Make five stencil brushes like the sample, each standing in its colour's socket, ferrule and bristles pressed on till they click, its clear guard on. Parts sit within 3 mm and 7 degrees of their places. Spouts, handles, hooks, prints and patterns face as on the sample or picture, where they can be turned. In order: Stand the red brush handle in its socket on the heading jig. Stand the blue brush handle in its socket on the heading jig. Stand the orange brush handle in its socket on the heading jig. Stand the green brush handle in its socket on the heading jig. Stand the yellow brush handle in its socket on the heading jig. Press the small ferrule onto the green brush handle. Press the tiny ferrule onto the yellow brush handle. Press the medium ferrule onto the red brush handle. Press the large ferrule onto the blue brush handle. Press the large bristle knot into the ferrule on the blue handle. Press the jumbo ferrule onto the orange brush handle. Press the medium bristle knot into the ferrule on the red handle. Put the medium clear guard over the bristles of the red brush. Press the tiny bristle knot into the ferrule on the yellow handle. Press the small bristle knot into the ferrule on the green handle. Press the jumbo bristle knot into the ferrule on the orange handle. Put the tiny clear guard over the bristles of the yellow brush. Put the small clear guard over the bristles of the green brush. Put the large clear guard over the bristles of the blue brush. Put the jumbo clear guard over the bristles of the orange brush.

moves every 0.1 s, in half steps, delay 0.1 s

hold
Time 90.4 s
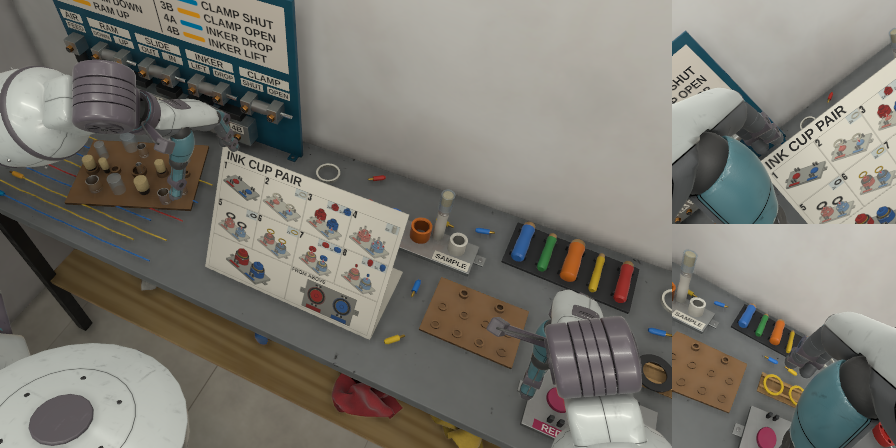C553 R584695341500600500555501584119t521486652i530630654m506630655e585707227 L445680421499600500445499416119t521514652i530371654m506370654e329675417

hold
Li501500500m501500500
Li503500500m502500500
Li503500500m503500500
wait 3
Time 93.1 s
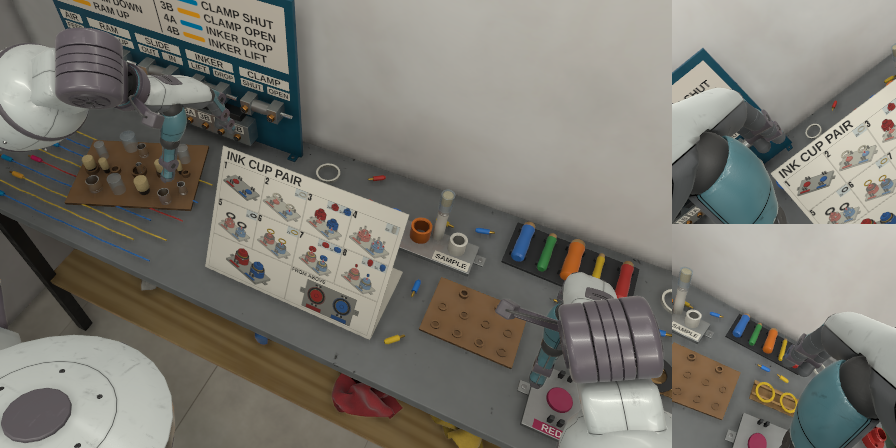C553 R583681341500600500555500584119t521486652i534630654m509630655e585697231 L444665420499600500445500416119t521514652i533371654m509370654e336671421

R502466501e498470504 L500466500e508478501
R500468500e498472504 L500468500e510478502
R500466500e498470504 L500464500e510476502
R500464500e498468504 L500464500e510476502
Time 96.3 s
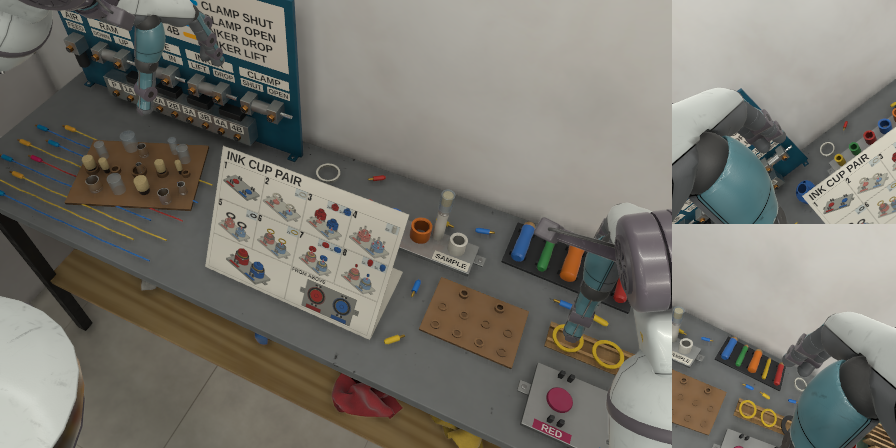C553 R584647341499600500555501583119t521486652i534630654m509630655e583664231 L445632421499600500445499417119t521514652i534371654m509370654e334636416

L496494498e454438465
Le471458475
Le479464478
Le481466479
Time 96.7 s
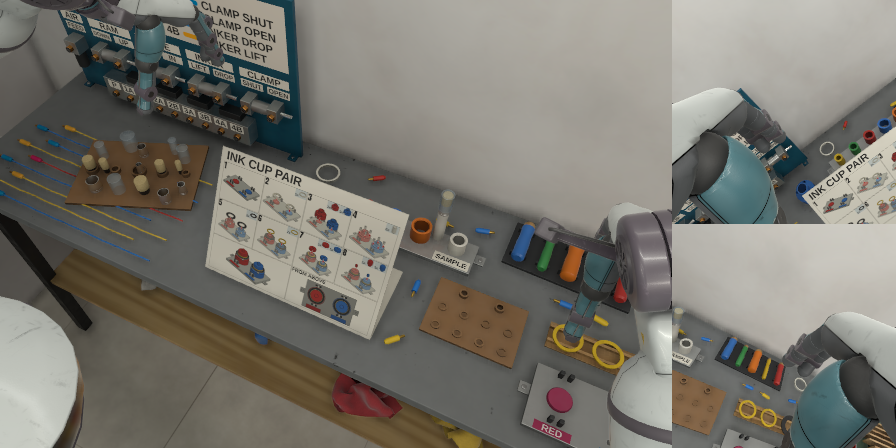C553 R583647341499600500555500583119t521486652i534630654m509630655e583664231 L444632420499600500445499416119t521514652i534371654m509370654e327625410

Le481464477
L500498500e481464477
Le489476485
hold
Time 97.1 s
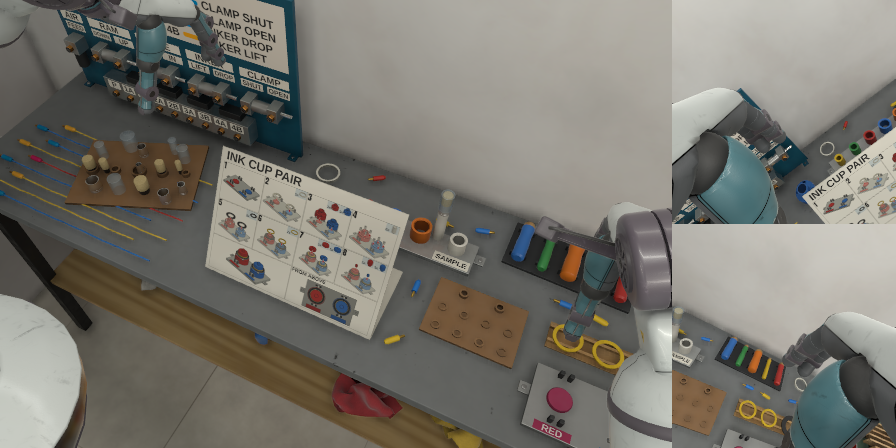C553 R584647341499600500555501584119t521486652i534630654m509630655e583664231 L445632421499600500445499416119t521514652i534371654m509370654e323619406

hold
hold
hold
hold
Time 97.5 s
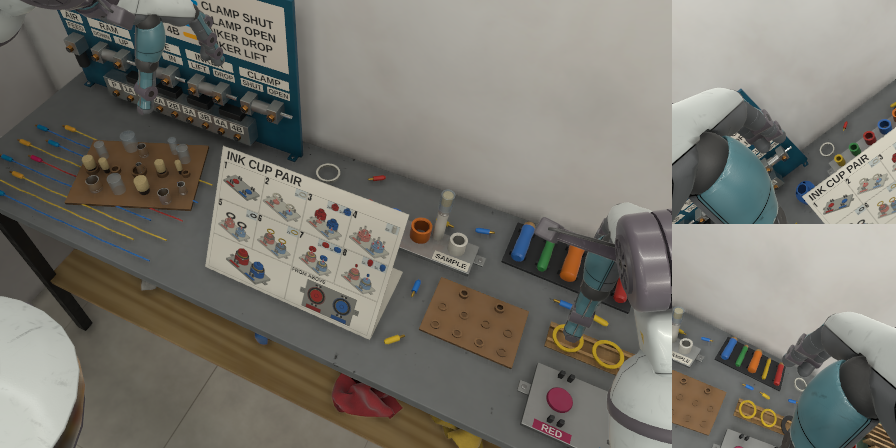C553 R584647341499600500555501584119t521486652i534630654m509630655e583664231 L445632421499600500445499416119t521514652i534371654m509370654e323619406

hold
Re498486488
Re497472477
Re496468474
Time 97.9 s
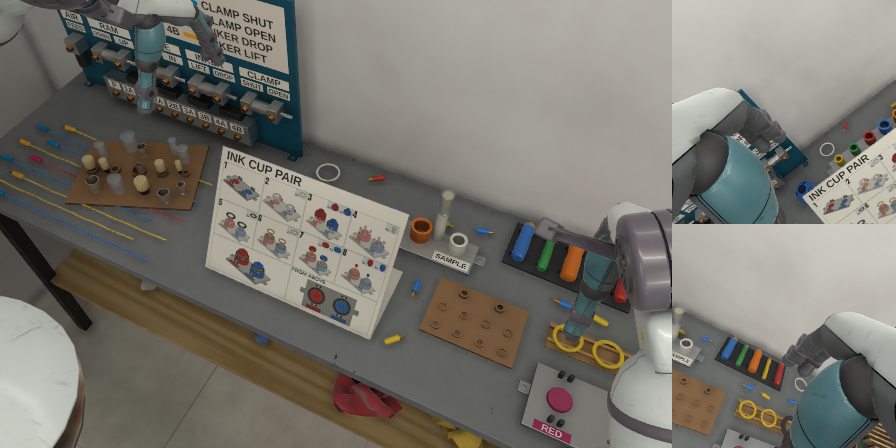C553 R584647341500600500555501584119t521486652i534630654m509630655e582661228 L445632421499600500445499416119t521514652i534371654m509370654e323619406

Re496472474
R501500498e495472476
Re495476476
Re494472478
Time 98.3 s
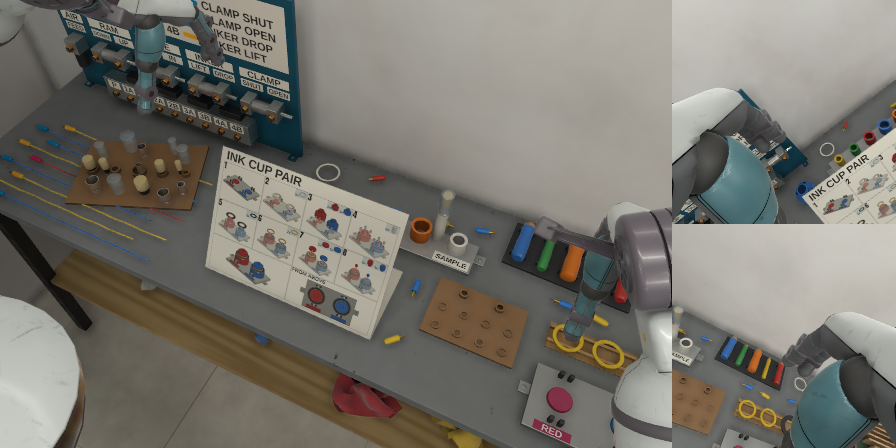C553 R584647341500600499555501584119t521486652i534630654m509630655e581655224 L445632421499600500445499416119t521514652i534371654m509370654e323619406

Re495476481
R500500500e495478481
Re495478485
Re494476484 Le498498499
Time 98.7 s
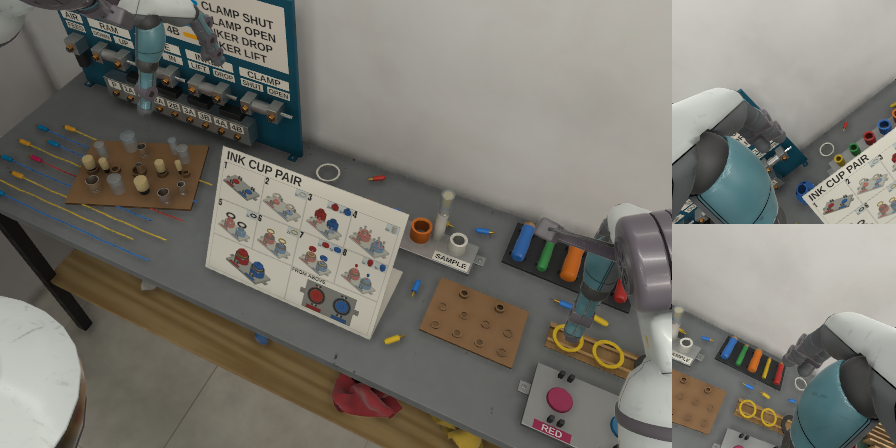C553 R584647341500600499555501584119t521486652i534630654m509630655e580650220 L445632421499600500445499416119t521514652i534371654m509370654e323619406

R500502500e494478484 Le500500500
Re493478486
Re493478486
Re493478486
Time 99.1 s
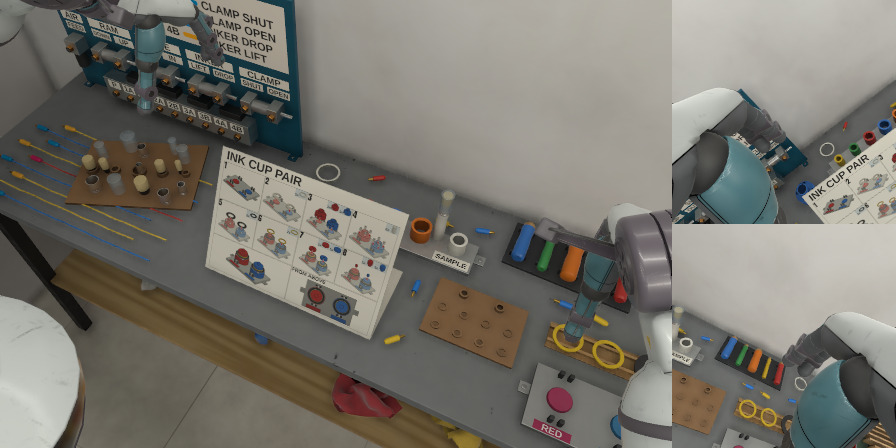C553 R584647341500600499555501584119t521486652i534630654m509630655e579646217 L445632421499600500445499416119t521514652i534371654m509370654e323619406

hold
Re494482489
Re493478486
Re493478486
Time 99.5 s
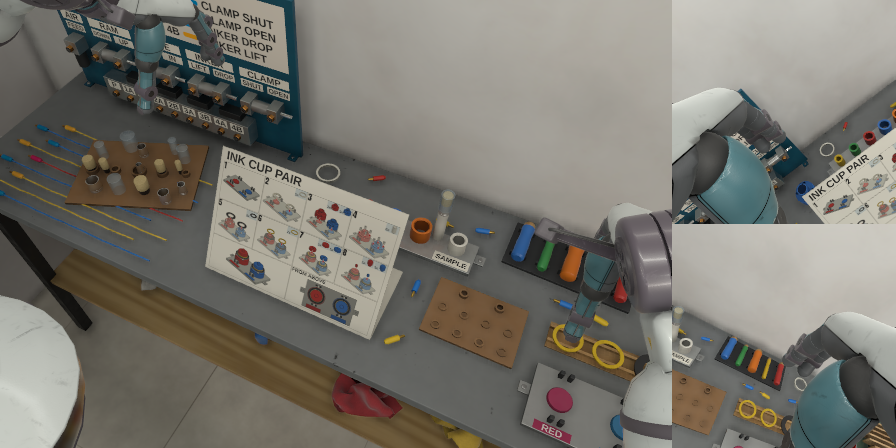C553 R584647341500600499555501584119t521486652i534630654m509630655e578642215 L445632421499600500445499416119t521514652i534371654m509370654e323619406

Re494482493
R500500500e493480491
Re493482491
hold
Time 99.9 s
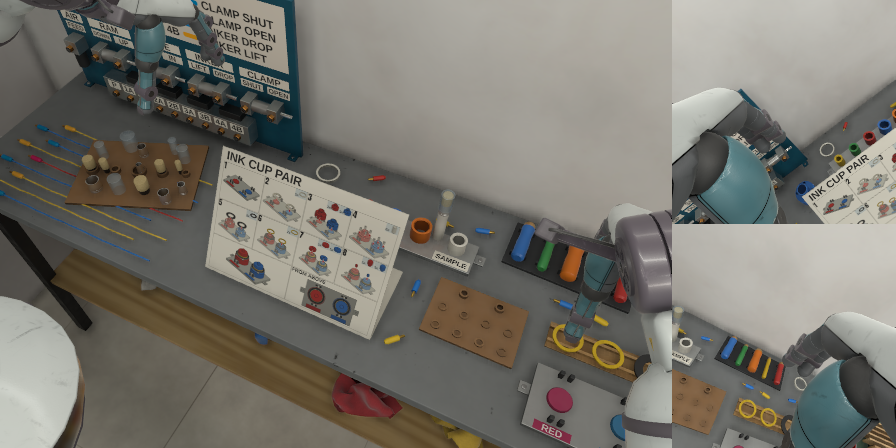C553 R584647341500600499555501584119t521486652i534630654m509630655e577638213 L445632421499600500445499416119t521514652i534371654m509370654e323619406

hold
hold
B501499500
B505495500
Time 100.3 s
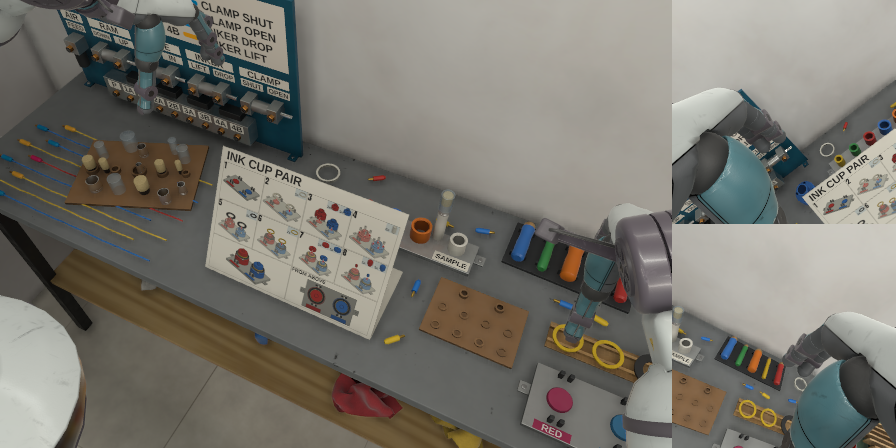C553 R584647341500600500555500584119t521486652i534630654m509630655e577637213 L445632421499600500445499416119t521514652i534371654m509370654e323619406

B512488500
B520480500
B527473500
B531469500
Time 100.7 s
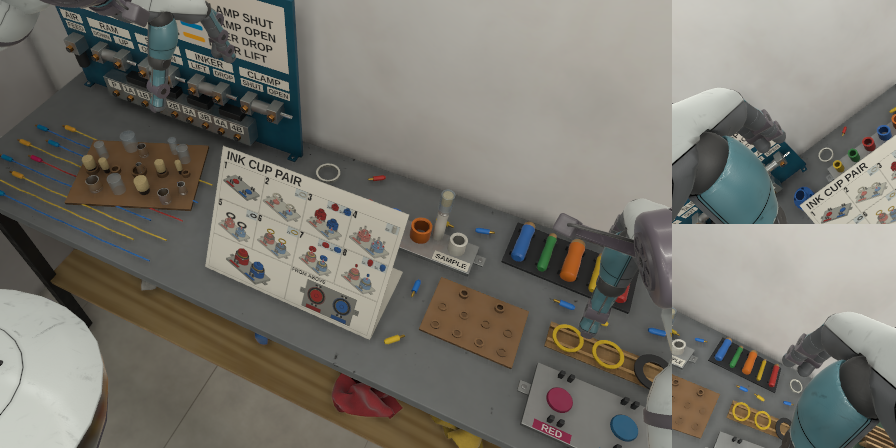C553 R596647343500600500555500584119t521486652i534630654m509630655e587637215 L456632423500600500445500416119t521514652i534371654m509370654e333619408

B534466500
B534465500
B533466500
B530470500
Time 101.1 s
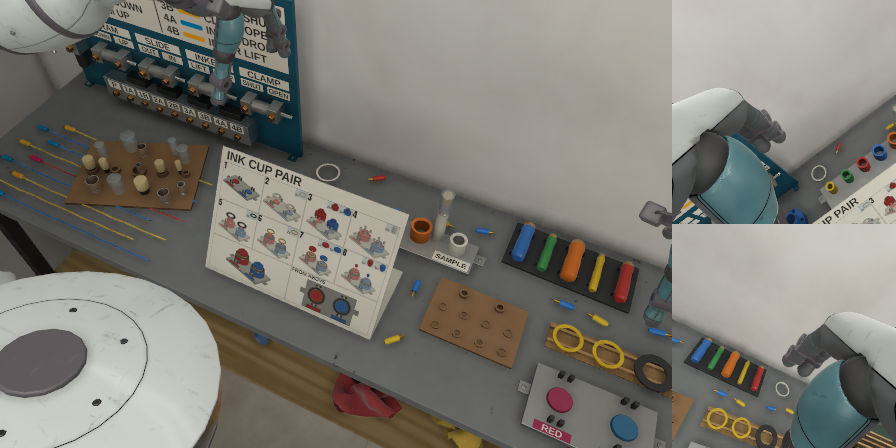C553 R616647347500600500555500584119t521486652i534630654m509630655e606637219 L477632427499600500445499416119t521514652i534371654m509370654e353619412

B526474499
B521480499
B514486500
R492496499500500500500
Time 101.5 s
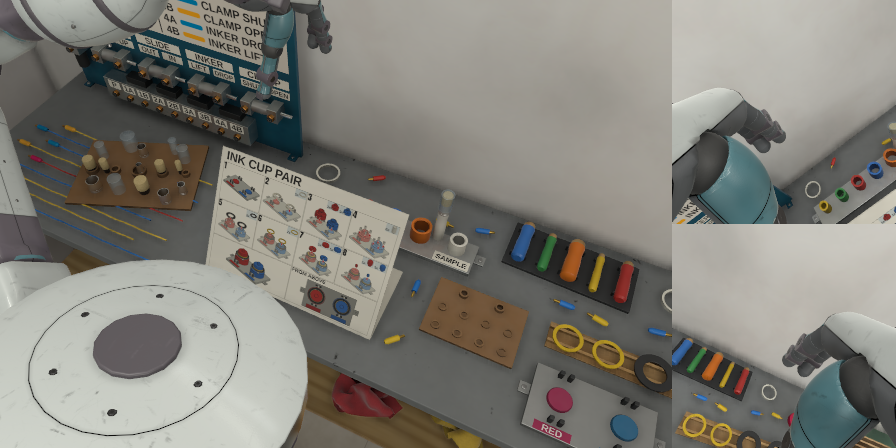C553 R628648350499600499555501584119t521486652i534630654m509630655e619637221 L489632430499600500445499416119t521514652i534371654m509370654e366619415

hold
hold
hold
hold
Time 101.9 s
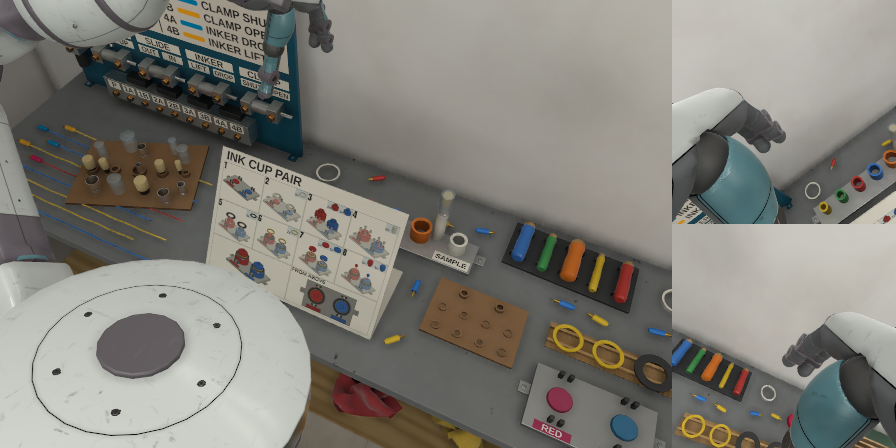C553 R625646349500600500555500584119t521486652i534630654m509630655e619637221 L486631429500600500445500416119t521514652i534371654m509370654e366619415

hold
hold
hold
hold
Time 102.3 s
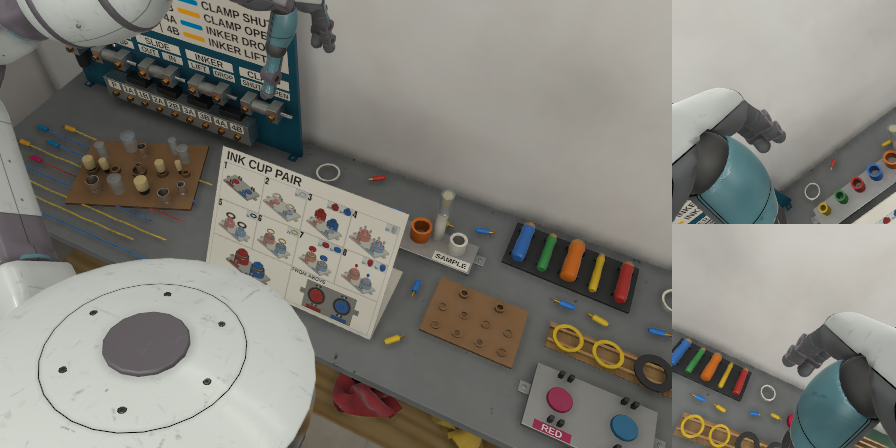C553 R627647350499600499555501584119t521486652i534630654m509630655e619637221 L488632430499600500445499416119t521514652i534371654m509370654e366619415

R501508507500506500500t500501500i500496501m500499500 L506508500496496500500t500499500i500504501m500501500
R510524517500512500500t500504501i500492501m500495500 L521518502491492501500t500496501i500508501m500505500
R522546531500520500500t500507501i500490501m500492500 L541532506487486501500t500493501i500510501m500508500
R530560541502528501500t500510501i500490500m500490500 L553540509482480501500t500490501i500510500m500510500
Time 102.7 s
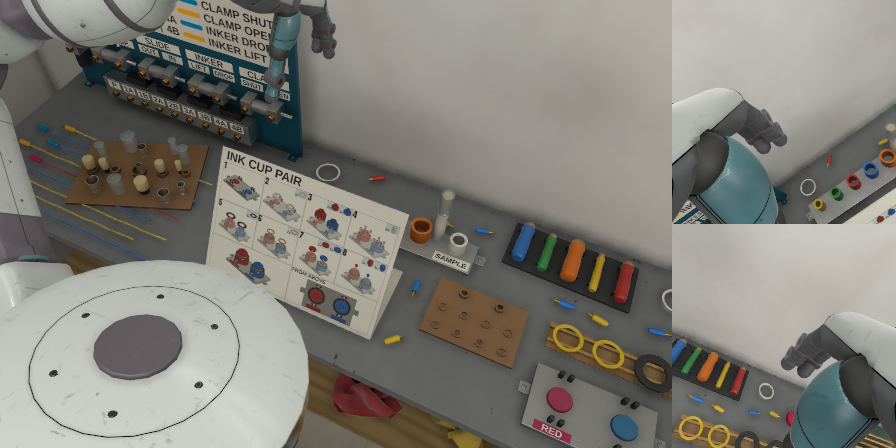C553 R629653354499600500564501577109t522492653i534619655m509624654e620637224 L493636430499600492452493413109t522508653i534381655m509376654e370619417

R534570549502534501500t500511501i500490500m500490500 L563550509477476503500t500489501i500510500m500510500
R534576553500536500500t500511500i500490500m500489500 L568554509473474502500t500489500i500510500m500511500
R533578555501538498500t500510500i500490500m500489500e510490554 L569558507473474502500t500490500i500510500m500511500e569496522
R535580556501540498500t500510500i500490500m500489500 L569558507473474502500t500489500i500510500m500511500e569498521
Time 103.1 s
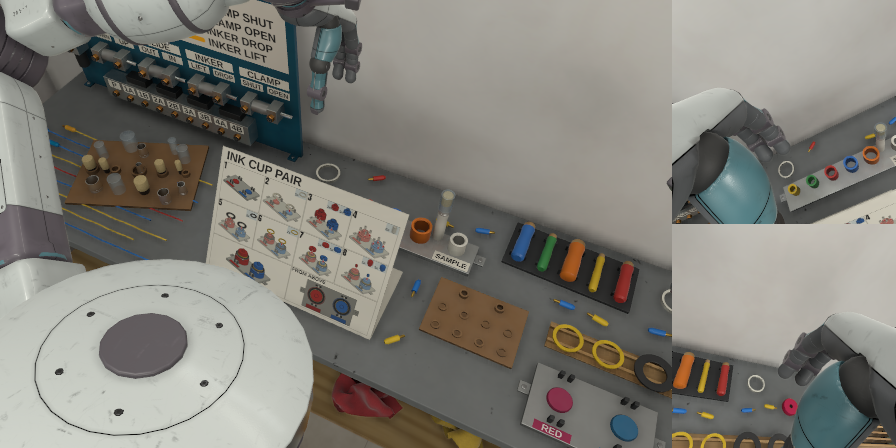C553 R636669365499600500582501558082t522506653i534606655m509610654e622637233 L507647431500596474469475408081t522494653i534394655m509390654e384618422

R535576556503540499500t500510500i500490500m500489500 L567556506473472502500t500489500i500510500m500511500e569504521
R536578554503540499500t500510500i500489500m500489500 L567556506474472500500t500490500i500511500m500511500e568510520
R536580554501540498500t500509500i500489500m500489500 L569558507474472500500t500491500i500511500m500511500
R535578556501540498500t500510500i500489500m500490500 L569558507473474502500t500491500i500511500m500510500
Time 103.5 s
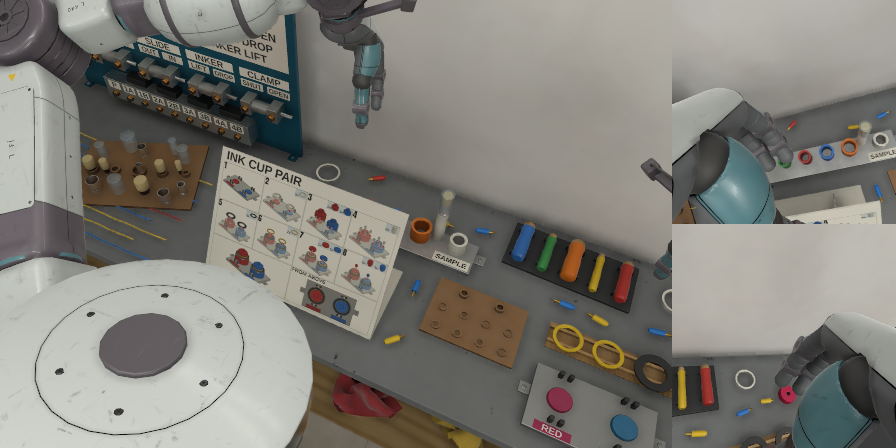C553 R643685376499600501595500532056t522518654i534592655m509595655e624636248 L521659431507590456488457411055t522482654i534408655m509405654e399619426

R535578556501538498500t500509500i500494500m500490500 L567558506473474502500t500491500i500506500m500510500
R535580556501538498500t500510500i500496500m500495500 L567560506475472503500t500490500i500506500m500506500
R535578556503540499500t500503500m500496500 L567558506476472501500t500491500i500504500m500505500e560524512
R535576556503540497500t500504500 L567558506474472500500t500496500m500504500e563526511
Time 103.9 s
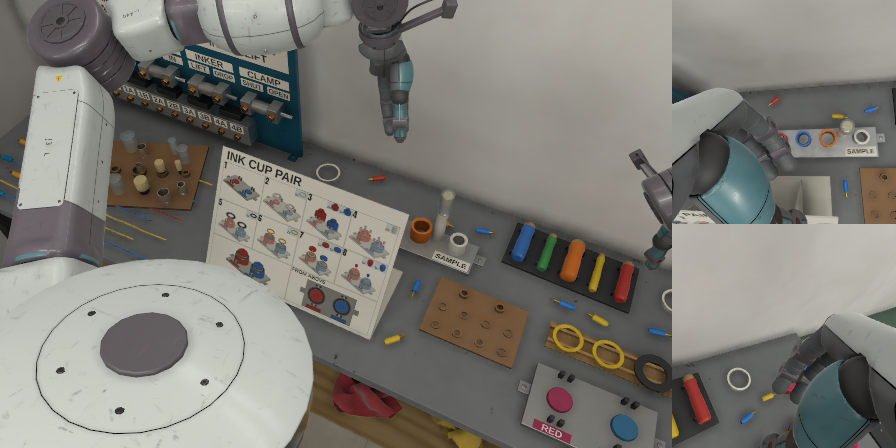C553 R650702388500600503600500504040t522527654i534587655m509588655e624639266 L535671432515580442505441420036t522470654i534415655m509413655e413625429

R536576554502540496500t500502499i500498499 L565558506473472502500t500500499m500501500e561534510
R535578556501538498500t500507499i500496499m500496499e486524600 L565560506473472502500t500496499i500503499m500503499e560536508
R535580556501538498500t500501500i500501500m500499500 L565560506473474502500t500499500i500501500m500501500
R536574559503538499500i500502500 L565552506474474500500t500498500i500501500m500501500
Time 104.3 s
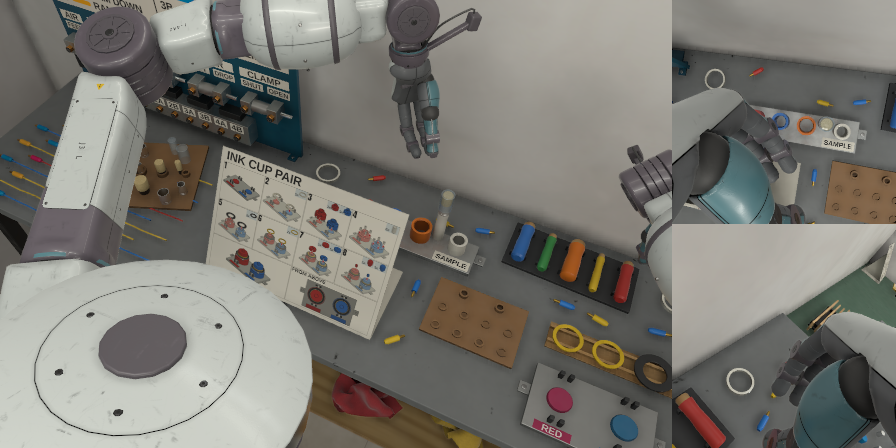C553 R658718399501600503597500477034t522531653i534585654m509585654e622643286 L550682433526568431521427435032t522469653i534417655m509416654e426631431

R531592550501536498500 L558558502476474501500t500494499i499503499m500503499
R529592545501532498500 L550544504480478500500t500499500i500499500m500501500
R520590530501522498500 L538530503487484501500
R511582515501512498500 L524522499491490501500m500499501
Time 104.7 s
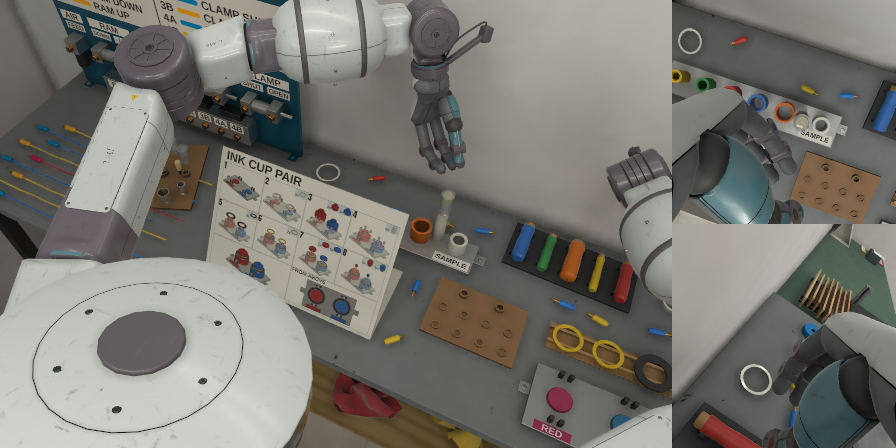C553 R662735407501600503591500459036t522530653i534587654m509586654e616654305 L559690433535559427529420448029t522466653i534417655m509417654e436640432

R505564504 L510508496
R500540500 L502502496498498499500
R498520499 L498498499
hold
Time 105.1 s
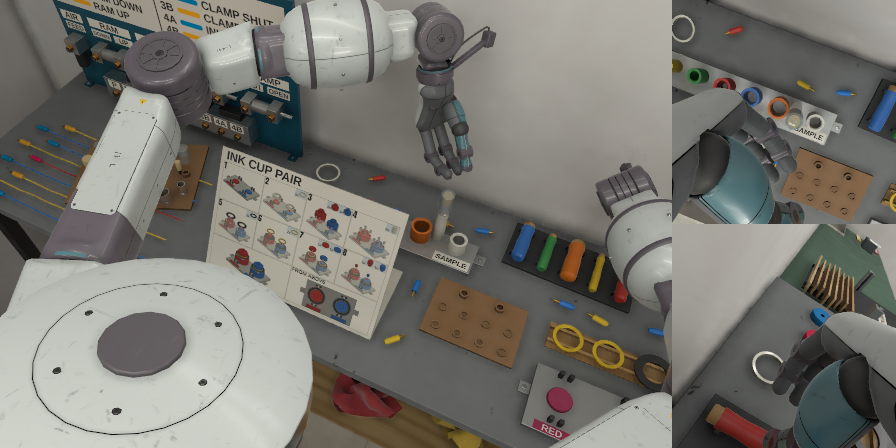C553 R663745407502600503590499457036t522530653i534587654m509586654e615660308 L561691432537557427530418451031t522467653i534416655m509416655e437641432

hold
hold
R497510501
R493522501 L500500500
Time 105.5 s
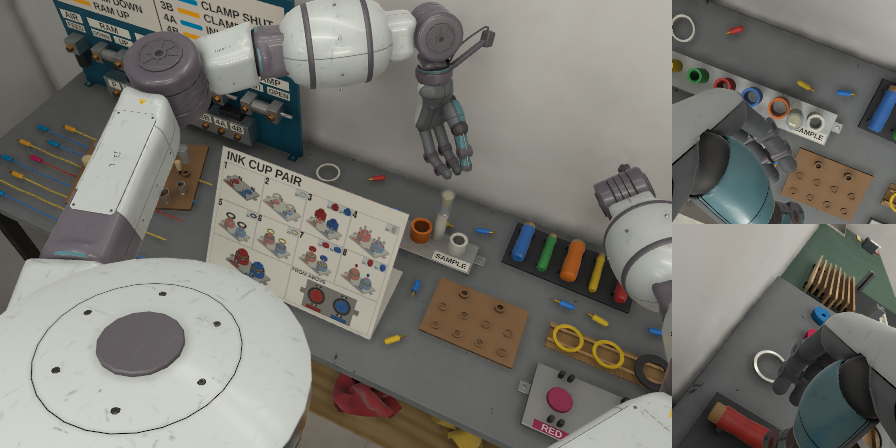C553 R663746408502600503590499457036t522530653i534587654m509586654e615660308 L561691433537557427530418451031t522467653i534416655m509416655e437641432

R490536502
R490544504
R492546503
R497544501501498498500
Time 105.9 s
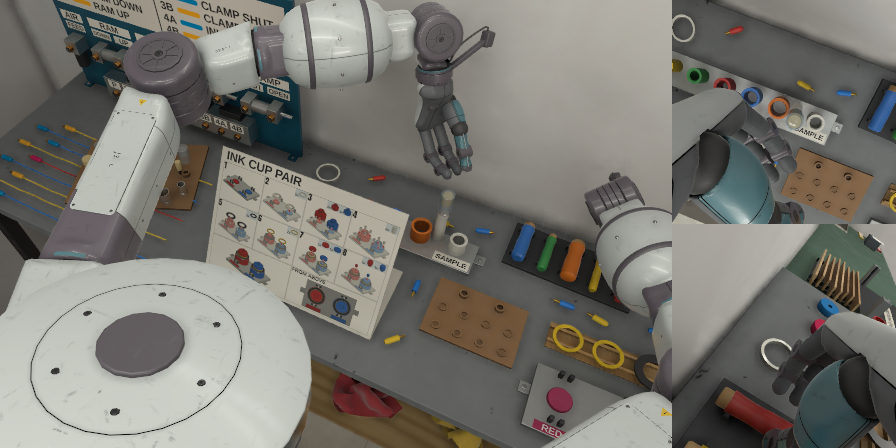C553 R660754408502600503590499457036t522530653i534587654m509586654e614664310 L561691433537558427530418451031t522467653i534416655m509416655e437641432

R501536498
R501524498
R500510500
hold
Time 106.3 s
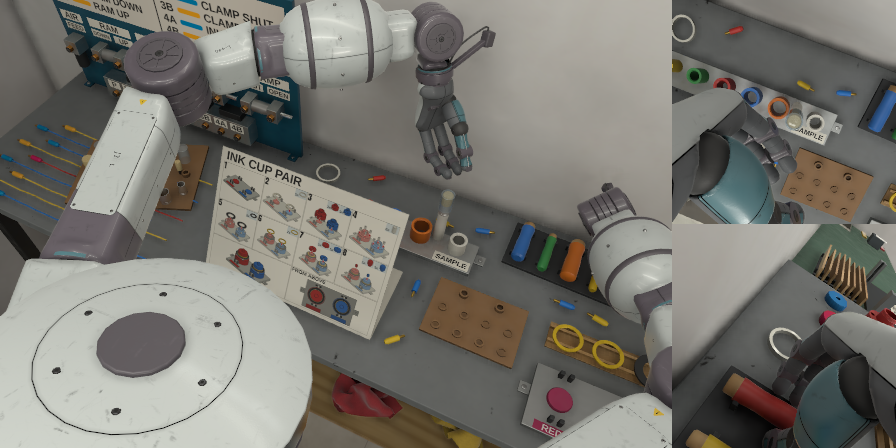C553 R661760408503600503591499458036t521530653i534587654m509586654e614667310 L561691433537558427530418451031t522467653i534416655m509416655e437641432

hold
Rm500501500
Rt500502500m500498500
R500502500t500505500i500496500m500495500
R500500500
Rt500505500m500495500
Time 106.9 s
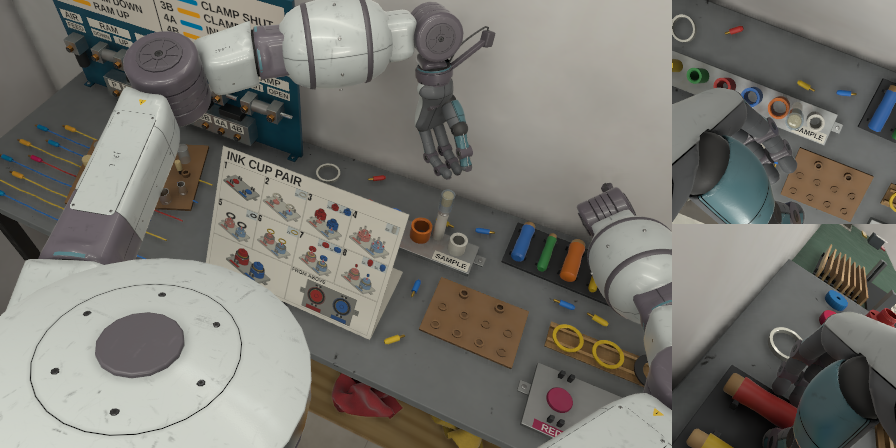C553 R660760408503600503591499458029t522533653i534584654m509582654e614667310 L561691433537558427530418451031t522467653i534416655m509416655e437641432

Rt500504500i500496500m500495500
Rt500504500m500495500
Rt500504500i500496500m500495500
Rt499500500i500496501m501500500
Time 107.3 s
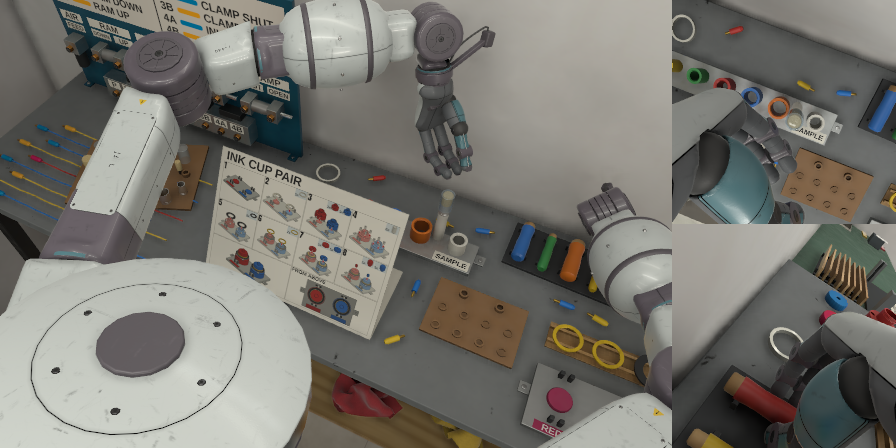C553 R661759408503600503591499458023t522536654i534580654m509578655e614667310 L561691433537558427530418451031t522467653i534416655m509416655e437641432

Rt500502499i500501500m500499499
Rt500506499i500500499m500497499
Rt500510498i499499499m500495499
Rt500511497i499496499m500494498
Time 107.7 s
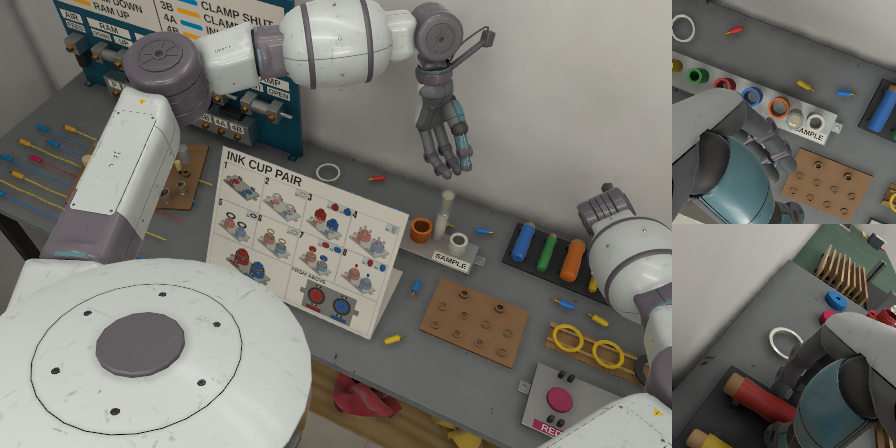C553 R661759408503600503591499458022t522537654i534580654m509578655e614667310 L561691433537558427530418451031t522467653i534416655m509416655e437641432

R500500500
R500496500i500496499 L501500503
R500488500 L503500503502500501500
R500476500m499494498
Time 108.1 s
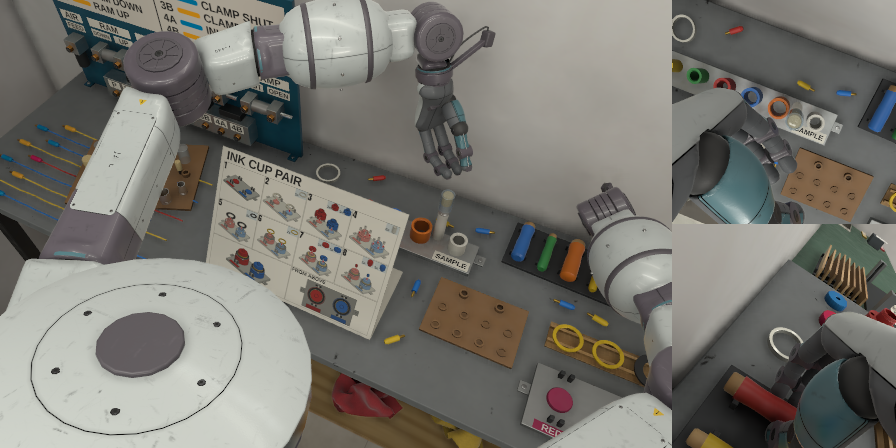C553 R660759408503600503591499458021t522538653i533579654m509577655e614666310 L561691433537558427530418451031t522467653i534416655m509416655e437641432

R500462500
R496438498502500501500e509462489
R487420499502498501500 Le498494499
R468414499506492500500
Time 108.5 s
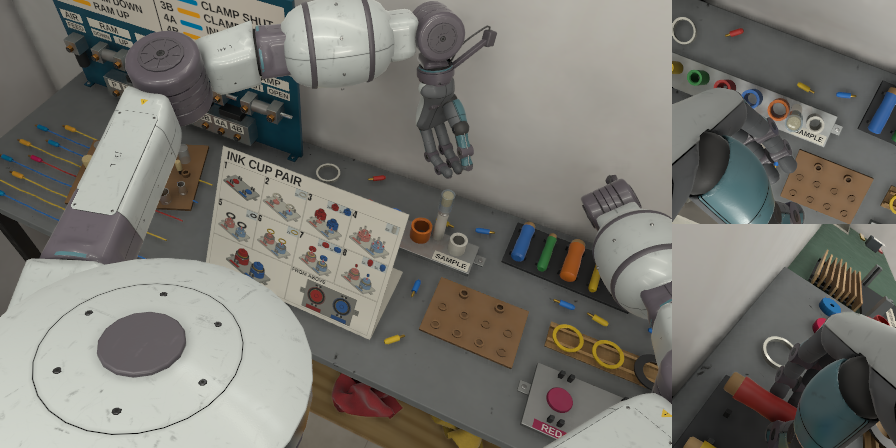C553 R660749408503600504591499458021t522538653i534579654m509577655e616659307 L561691433536558427531419450031t522467653i534416655m509416655e438641432

R445418503510484502500
R423436502514476502500
R407452504517472501500
R396460504519470501500
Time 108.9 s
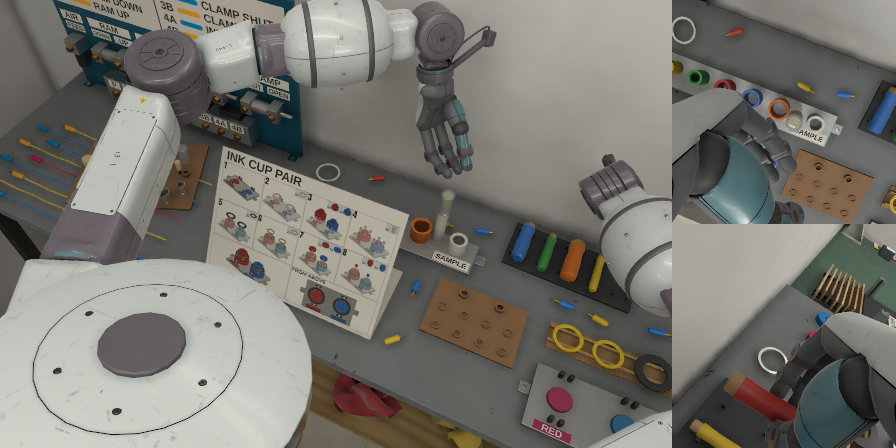C553 R645732409502599514596502473021t522538653i534579654m509577655e620651296 L561691433536558427531419450031t522467653i534416655m509416655e437640432

R391464506521468502500
R391462506521468502500
R391464506521468502500
R391464506523468503500e509488458
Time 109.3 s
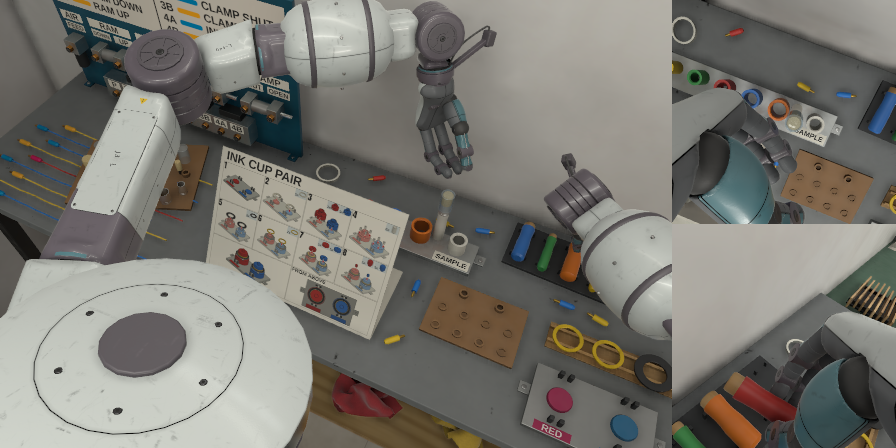C553 R625725411498596527600504493021t522538653i534579654m509577655e623649285 L561691433536558427531419450031t522467653i534416655m509416655e437640432

R391464506523466503500
R391462506521466502500
R391466506521466502500
R392466509521468502500
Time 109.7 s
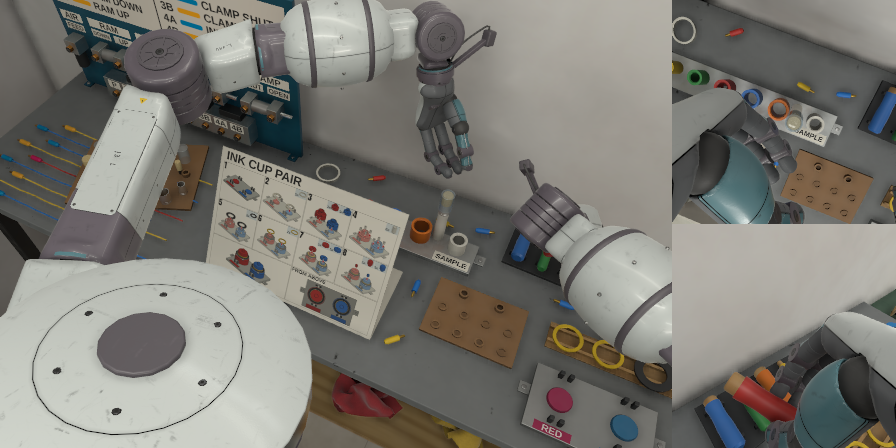C553 R602717412489591540598504517021t522538653i534579654m509577655e624648279 L561691433536558427531419450031t522467653i534416655m509416655e437640432

R395464508521468502500e504504484
R402466506520470504500e504502486
R415472506518474503500e501502492
R439476507514480502500
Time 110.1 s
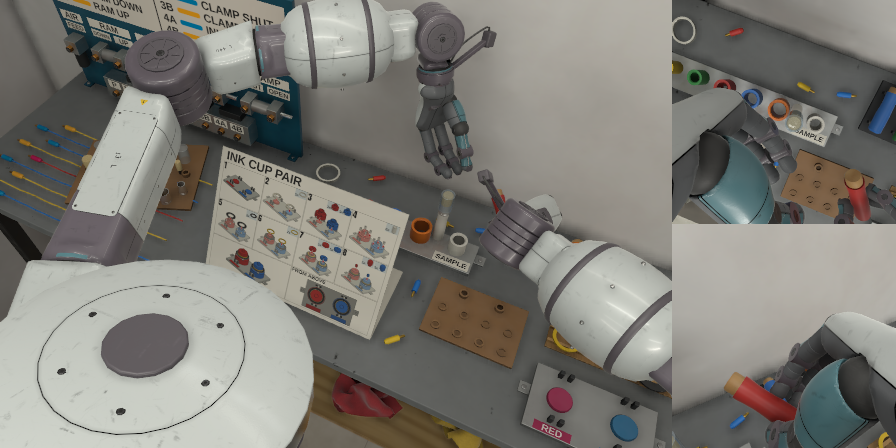C553 R579708414478584550592500540021t522538653i534579654m509577655e624649277 L561691433537558427531419450031t522467653i534416655m509416655e437640432

R459488504508486501500
R480498502
hold
hold
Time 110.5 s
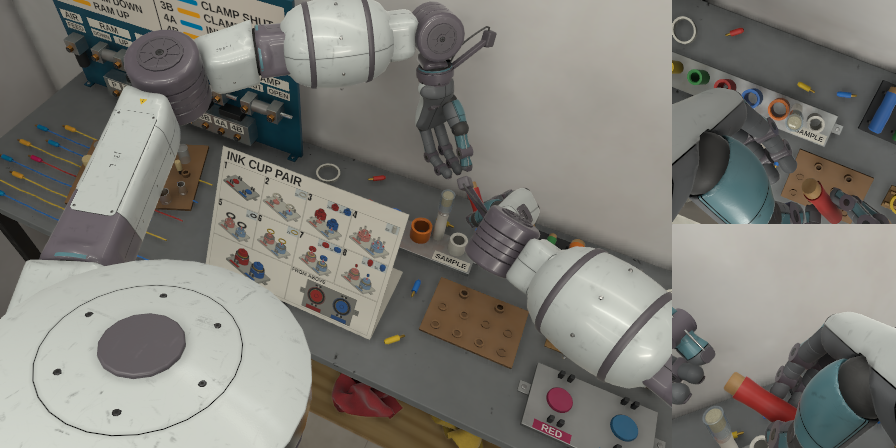C553 R573706415475582551589499545021t522538653i534579654m509577655e624649277 L561691433536558427531419450031t522467653i534416655m509416655e437640432

hold
L509508499498502499500
L517520501494506500500
L525530497490508502500
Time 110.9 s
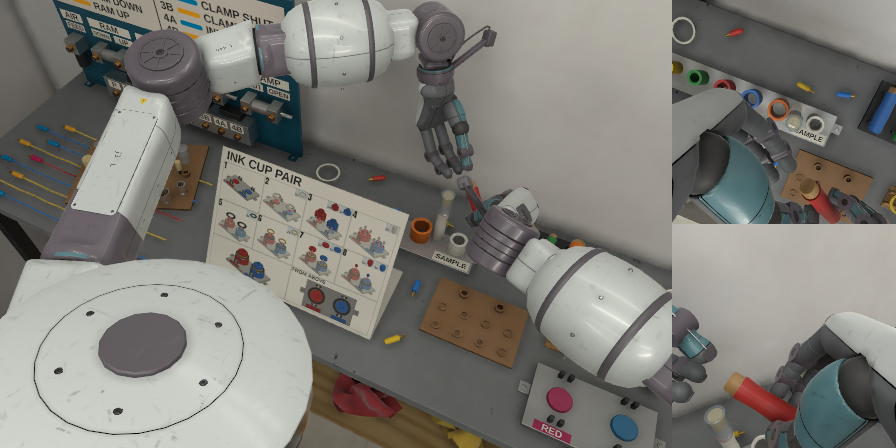C553 R573706415474582552589499545021t522538653i534579654m509577655e624649277 L562692433536557426530418451031t522467653i534416655m509416655e440642432

L526530494492508503500
L522526483
Rt501509498m500493497 L515522474
L510518472500500500500
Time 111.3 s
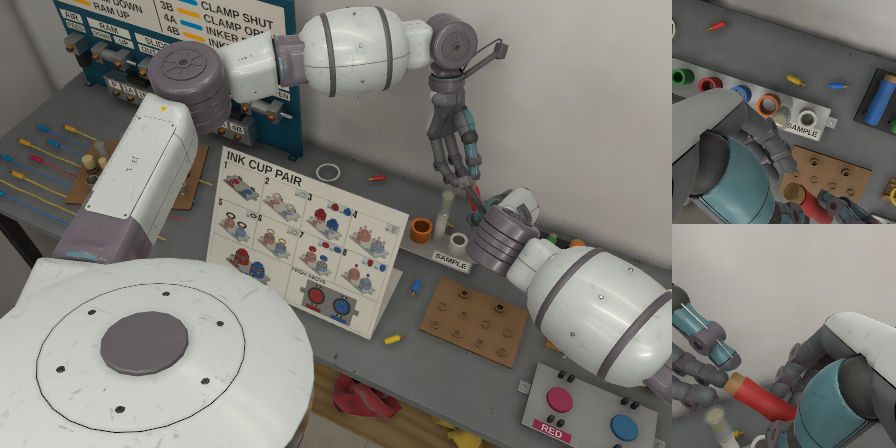C553 R574707415474582551589499545021t522538653i534579654m509577655e624649277 L567698431531555422529417453031t522467653i534416655m509416655e446646431

L507514477
L505510487
hold
hold
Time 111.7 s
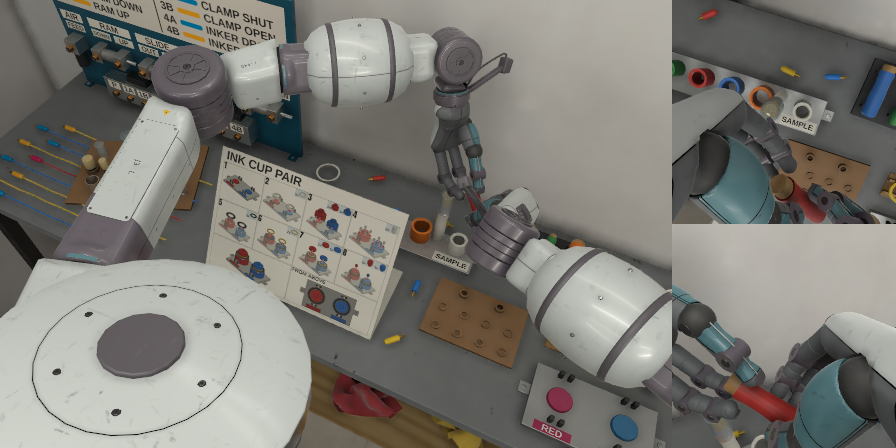C553 R573706415474582552589499545021t522537653i534579654m509577655e624649277 L568700427531555422529417453031t522467653i534416655m509416655e446647431

hold
Lt500498500i500502500m500502500
Lt500495500i500505500m500505500
Li500505500m500505500
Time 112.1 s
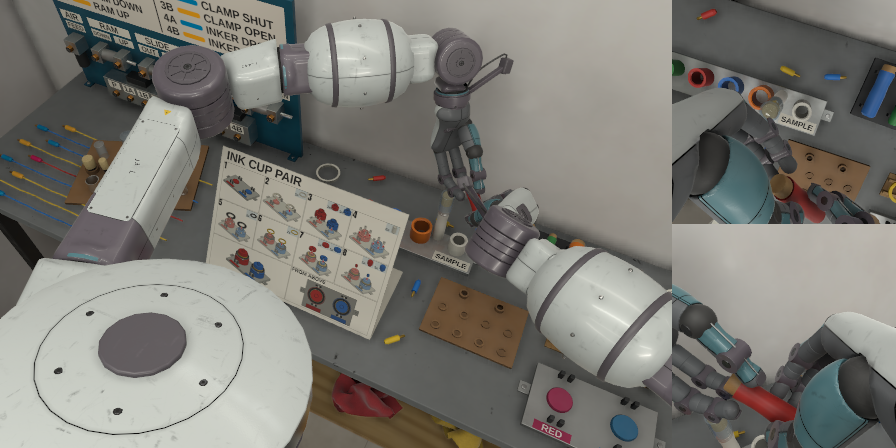C553 R573706415474582552589499545021t522537653i534579654m509577655e624649277 L568700427531555422529417453027t522465653i534418655m509419655e446647431

Lt500496500i500506500m500505500
Lt500496500i500506500m500505500
Lt500501500i500506500m500505500
Li500501500m500506500
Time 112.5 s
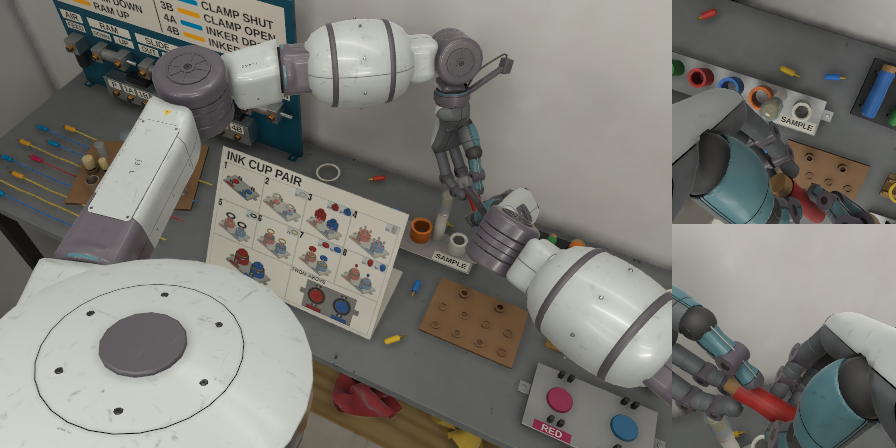C553 R573707415474582551589499545021t522537653i534579654m509577654e624649277 L568700427531555422529417453018t522463653i534424655m509425655e446647431

L501500498t500495499i499503499m500501499
Lt501486497i499505498m500503498
Lt501484496i499506498m500503497
Lm500505498
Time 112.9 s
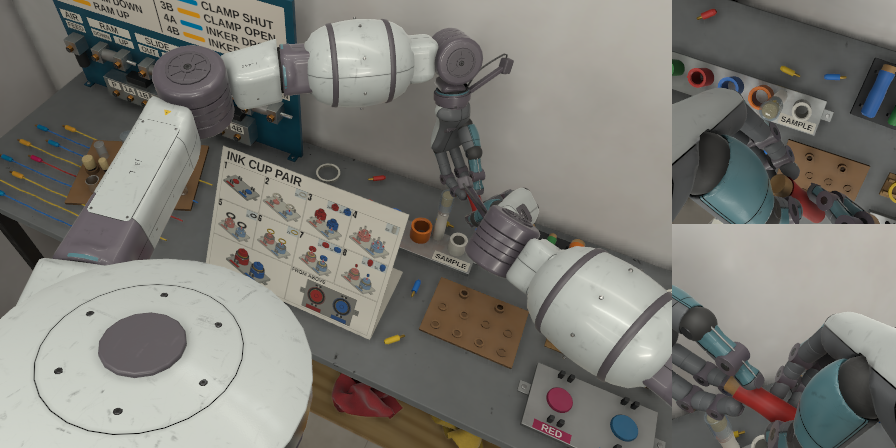C553 R573706415474582552589499545021t522537653i534579654m509577654e624649277 L568700427531555422529417453016t522461653i534425655m509425654e446647431

Li499508498m500506498
hold
Lt501486496
hold
Rt500507498i500497499m499496498
Rt500502500i500499500m500499500
Rt500499500i500501500m500501500
hold
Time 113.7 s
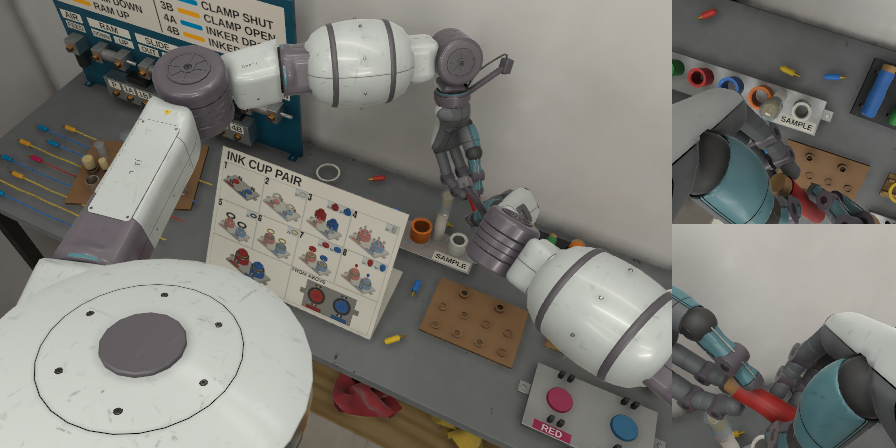C553 R573706415474582552589499545023t522536653i534580654m509578655e624649277 L568700427531555422529417453015t521461653i535425655m509425655e446647431

Ri500501500m500501500
Rt500499500i500501500m500501500
Rt500497500i500503500m500503500
Rt500493500i500507500m500509500
Rt500493500i500508500m500509500
Ri500505500
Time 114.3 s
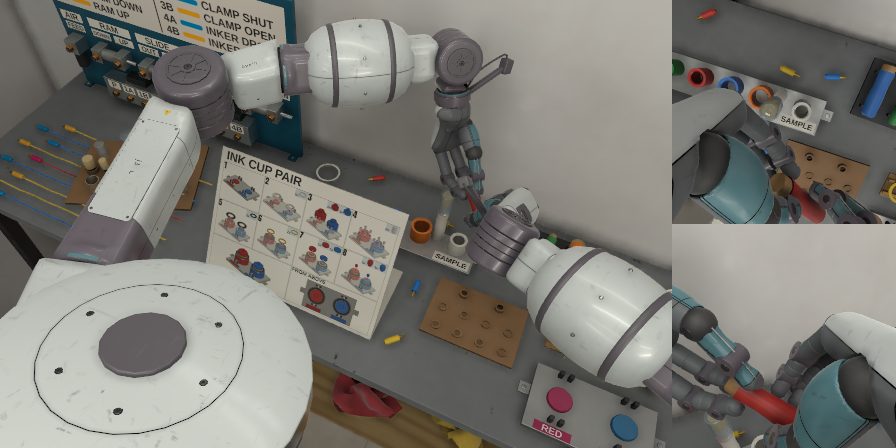C553 R573706415474582552589499545034t522531653i534586654m509584655e624649277 L568700427531555422529417453015t521461653i535425655m509425655e446647431

Ri500501500
hold
R501498498 Lt502486496i498508497m499507497
R504486491
R510472482 L497500501
